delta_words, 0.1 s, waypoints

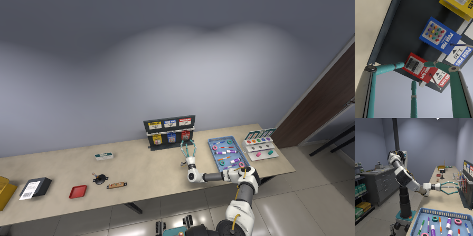R 78 950 616, -14 -5 99, 2 -100 -4, 64, tips 0 -38 199, 34 20 200, -33 19 200. Base. Camera 1100, 0 72 69, 100 0 0

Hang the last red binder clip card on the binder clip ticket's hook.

R right 9 down 2 near 63 tipaway 0 open 1t500500500i500500500m500501500 B500500500
